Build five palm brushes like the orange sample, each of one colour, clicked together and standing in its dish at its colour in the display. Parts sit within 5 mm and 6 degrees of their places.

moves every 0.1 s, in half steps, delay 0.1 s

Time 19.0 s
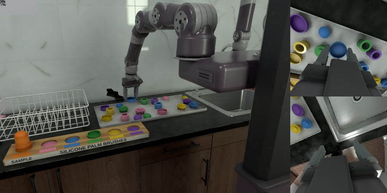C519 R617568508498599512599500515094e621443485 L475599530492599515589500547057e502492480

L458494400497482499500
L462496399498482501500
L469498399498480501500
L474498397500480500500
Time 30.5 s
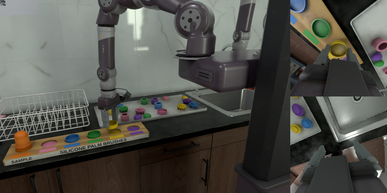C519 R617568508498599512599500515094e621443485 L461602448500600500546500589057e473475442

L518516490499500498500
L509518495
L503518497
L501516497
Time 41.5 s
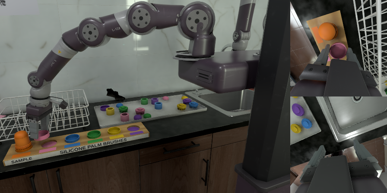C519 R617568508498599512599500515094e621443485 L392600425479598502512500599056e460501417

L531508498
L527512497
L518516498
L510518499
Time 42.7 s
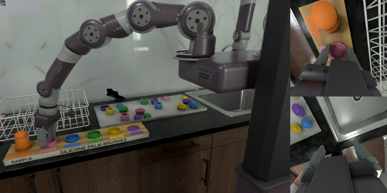C519 R617568508498599512599500515094e621443485 L398608425479598502512500599056e461503417

L502498499500500500500
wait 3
L502498499500500500514
hold
hold
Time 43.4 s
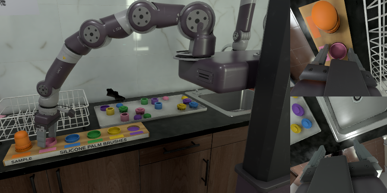C519 R617568508498599512599500515094e621443485 L398608425479598502511501599071e461503417

hold
L506490500
L513476502502502499500
L529468509503504501500
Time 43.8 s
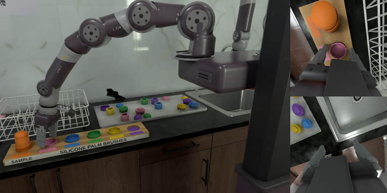C519 R617568508498599512599500515094e621443485 L399606425479598502512500599070e461500417

L562472520501506502500
L591480529499508504500
L599488533501510504500
L600494537501512504500
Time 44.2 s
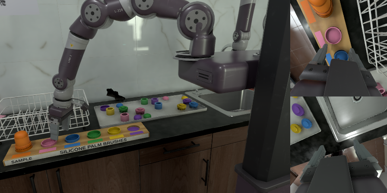C519 R617568508498599512599500514094e621443485 L416602431476597505518500598070e464485422

Re501500502 L594496539501514504500e539472527
L589496541501516504500
L591496548501518504500
L590496557503522503500
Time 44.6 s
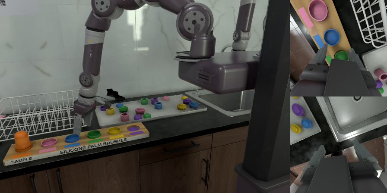C519 R617568508498599512599500515094e621443485 L436601440473596508530500595070e472479429

L587496565503524503500
L582496571504526505500
L571496581504530505500
L555496591504532505500
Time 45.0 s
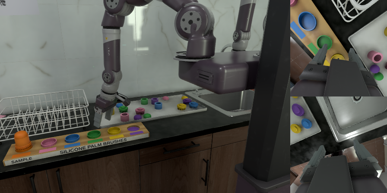C519 R617568508498599512599500515094e621443485 L452600453472595514546500589070e478477437

L537496599506530504500
L518494606506528504500
L497494607506524504500
L480494607506518504500
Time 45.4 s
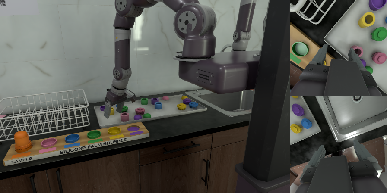C519 R617568508498599512599500515094e621443485 L458599479472593524565500576070e487478453

L471494604506514504500
L466492601506512504500
L459492599506510504500
L457492594506508504500
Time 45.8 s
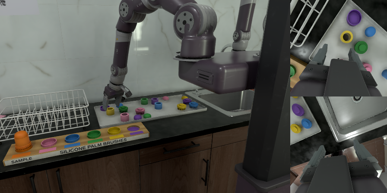C519 R617568508498599512599500515094e621443485 L450599501472591529572500569070e488484460

L461494577505506502500e492530531
Re499500503 L467494563503504503500e480518534
Re500500500 L471496555505504502500e481516530
L469500557e490536520
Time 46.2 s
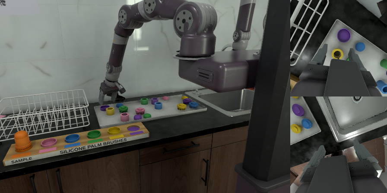C519 R617568508498599512599500515094e621443485 L442598516471590532575500567070e486489467

L462502566503502503500
L468506554503502503500
L482512528
L493514511
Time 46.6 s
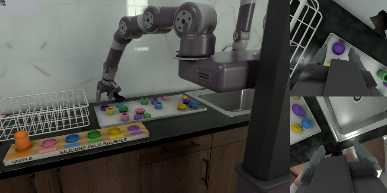C519 R617568508498599512599500515094e621443485 L436600526471590534575500566070e486498469

L499508503
L499502498
hold
hold
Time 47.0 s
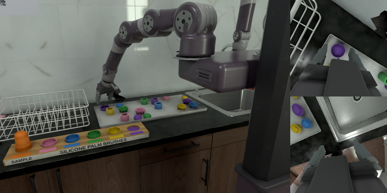C519 R617568508498599512599500515094e621443485 L436602527470589534575500566070e486503469

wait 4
L499498498
hold
L501496497
hold
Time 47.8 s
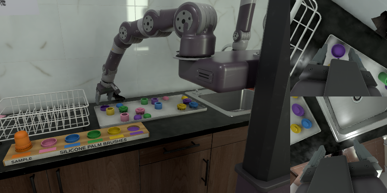C519 R617568508498599512599500515094e621443485 L435602527470589534575500566070e486503469

L502500499
L503514501501502502500
L504526501
L504532501
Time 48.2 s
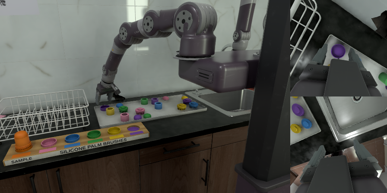C519 R617568508498599512599500515094e621443485 L435604527470589534576500565070e486505469

L502528499
L501516497
L501506497
hold
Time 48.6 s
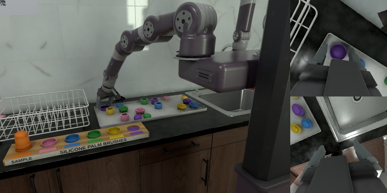C519 R617568508498599512599500515094e621443485 L436610528470589534576500565070e487512468

hold
L502498499500500500482
hold
hold
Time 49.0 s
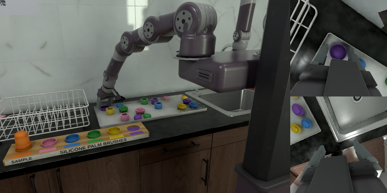C519 R617568508498599512599500515094e621443485 L436610528470589534576500565057e487513468

hold
L501492497
L501474497
L506452492
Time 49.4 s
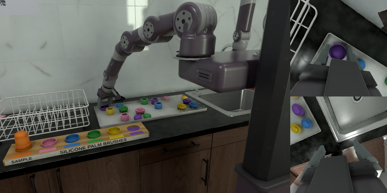C519 R617568508498599512599500515094e621443485 L436608528470589535576500565057e487510468

L520438472
L535438448499498498500
L547460424499496498500
L557484410
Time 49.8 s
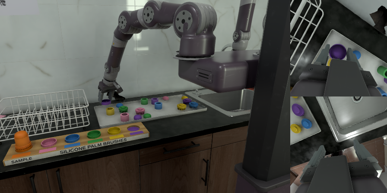C519 R617568508498599512599500515094e621443485 L442597518469589535575500566057e486488467

L560494405499498498500
L560496405499496498500
L560496405498494501500
L558496407498494501500
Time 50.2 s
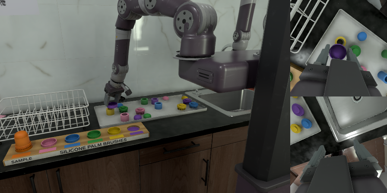C519 R617568508498599512599500515094e621443485 L455595497468589534573500569057e487477463

L558498407
L560498407499494498500
L560496405500492500500
L558498407498492501500
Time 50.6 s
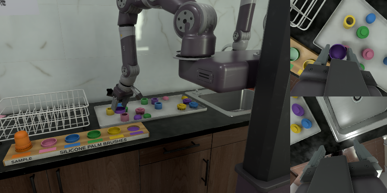C519 R617568508498599512599500515094e621443485 L466595480467589533570499571057e486474459

L556502412498492501500
L547506424500492500500
L530512451
L514518478
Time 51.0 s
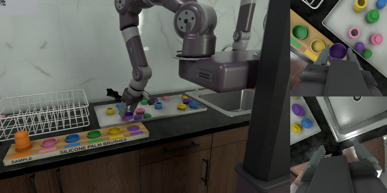C519 R617568508498599512599500515094e621443485 L477595462466589530566500575056e485476455

L504516494
hold
L502502499500498500500
hold
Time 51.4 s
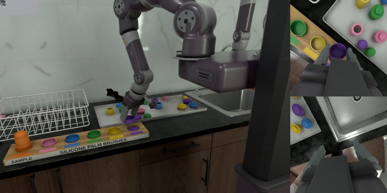C519 R617568508498599512599500515094e621443485 L478598461466589530565500576056e484480455

L501498497500500500500
hold
L503498497
L508500493
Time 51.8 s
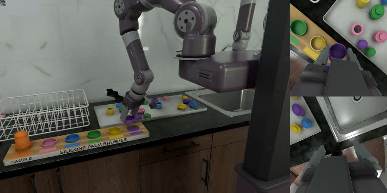C519 R617568508498599512599500515094e621443485 L478598461466589530565500576056e484480455

L514504486
L521508480
L522510479
L519514483
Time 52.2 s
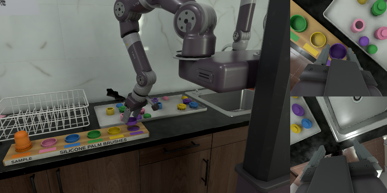C519 R617568508498599512599500515094e621443485 L481600458466589530565500576056e484482455

L511518488
L506518494
L503518497
L502516499
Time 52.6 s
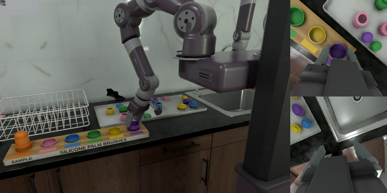C519 R617568508498599512599500515094e621443485 L483605456466589530565500576056e484488455

L501514497
L501510497
L502508499
hold
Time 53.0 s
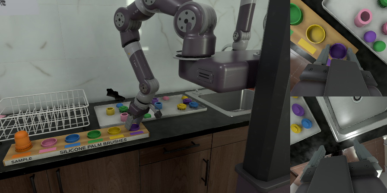C519 R617568508498599512599500515094e621443485 L483607456465589530565500576056e484491455

hold
L500498500
hold
hold
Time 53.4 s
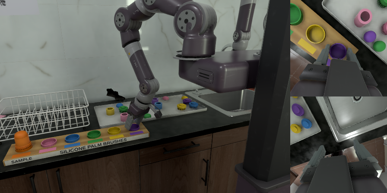C519 R617568508498599512599500515094e621443485 L483607456465589530565500576056e484491455

hold
hold
L501500497500500500515
hold
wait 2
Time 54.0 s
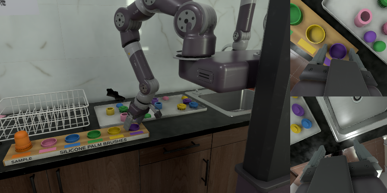C519 R617568508498599512599500515094e621443485 L483607456466589530565500576071e484491455

L504488501
L510472505500504500500
L523466522497512499500
L544474546496524495500
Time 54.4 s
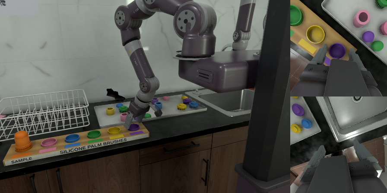C519 R617568508498599512599500515094e621443485 L484605457466589530566500575071e485488455

L561484563496534495500
L567492570494536496500
L568494572494536494500
L570496573494538494500
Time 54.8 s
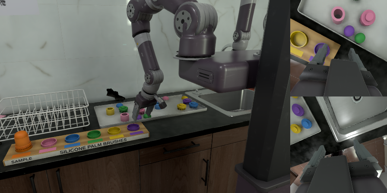C519 R617568508498599512599500515094e621443485 L495601469476591533581501559071e497482467

L573496574492538494500
L575494580492536494500
L576494583492534496500
L577494581492534496500
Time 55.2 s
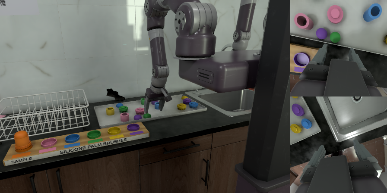C519 R617568508498599512599500515094e621443485 L511600486488594532594500534071e514477476

L577494581490530497497
L577494581490528497497
L577494581490526497500
L575494580490524497500
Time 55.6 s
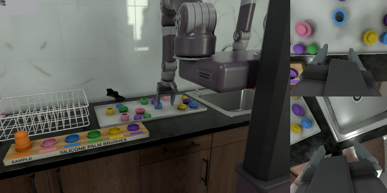C519 R617568508498599512599500515094e621443485 L530599507497597526600501509068e534474482

L575494580490522497500
L573494580491520499500
L575494580492518501500
L577494579491516499500
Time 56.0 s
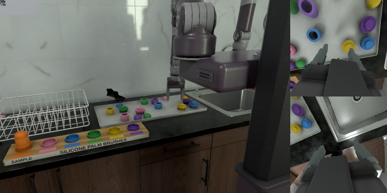C519 R617568508498599512599500515094e621443485 L546599525501598518600500493068e545479485

L572496578491514499500
L568498573494512500500
L555504559496510499500
L531514534497506499500
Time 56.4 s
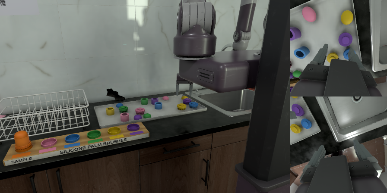C519 R617568509498599512599500515094e621443485 L560598540501599512599500484068e551489487

L511518513
L501512502
L497506499
hold
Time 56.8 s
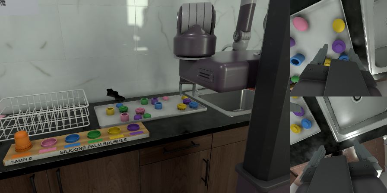C519 R617568508498599512599500515094e621443485 L565602545502599510598500482068e553498487

L499500498500500500500
hold
L499498496
L498504494
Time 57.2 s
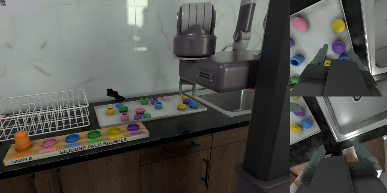C519 R617569508498599512599500515094e621443485 L565602545502599510598500482068e553499487

L500518489500502500500
L502528489
L502532493
L499526498
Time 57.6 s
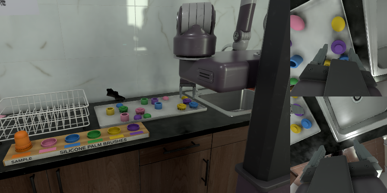C519 R617568508498599512599500515094e621443485 L565606543502599510598500481068e554501487

L499516498
hold
hold
L499498496
